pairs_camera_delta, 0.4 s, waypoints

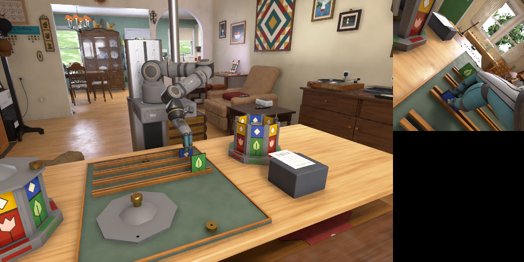R -36 67 853, 5 96 28, 38 24 -89, 3, tips 12 31 104, 18 47 105, 3 47 105. Base. Camera 381, -2 -95 -32

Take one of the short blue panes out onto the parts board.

position x=+0 y=+2 z=+1 rotation rx=-0.4 ry=+0.1 rz=-0.3 grip=+13 thumb thumb_x=+0 thumb_y=-7 thumb_z=+0 index index_x=+0 index_y=+7 index_z=+0 middle middle_x=+0 middle_y=+7 middle_z=+0 | base forward=+0 left=+0 turn_left=+0.0
